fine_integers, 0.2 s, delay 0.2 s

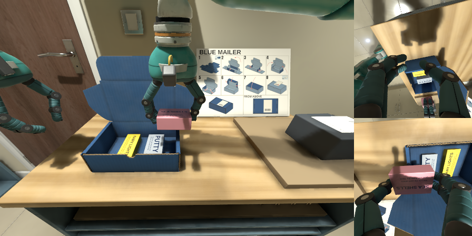R 448 8 131, 9 1 -100, -1 100 1, 75, tips 0 -48 146, 12 44 147, -12 44 147. L 429 306 126, 1 -25 -97, 97 -24 7, 26, tips 0 22 145, 12 -21 147, -12 -20 147. Base. Head 0 31. Camera 198 0 276, 85 0 -52, 0 -100 0
44765,762,13111,-95,30499,135,7479,0,-4763,14570,1151,4416,14671,-1152,4436,14679,42870,30598,12558,23165,17876,-2186,2570,0,2213,14523,1152,-2096,14691,-1151,-2037,14661,0,0,0,-17,5491

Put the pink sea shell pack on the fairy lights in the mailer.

44954,10264,12246,-79,29858,190,5986,0,-3800,14552,1152,3607,14653,-1151,3716,14667,42860,30594,12559,23158,17871,-2189,2583,0,2154,14513,1151,-2133,14701,-1152,-2074,14671,-5,3,0,4,5483
